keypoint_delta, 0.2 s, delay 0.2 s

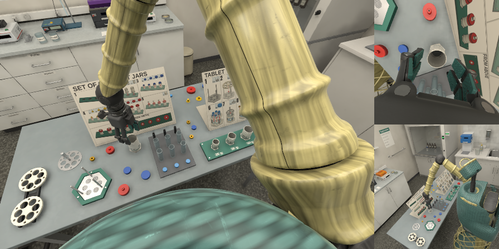R -254 603 430, 1 100 -1, 30 0 95, 68. Base. Head -20 51. Camera 1601, 0 78 62, 100 0 0

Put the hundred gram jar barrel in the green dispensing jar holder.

R501504500498500501498500501 B500500500
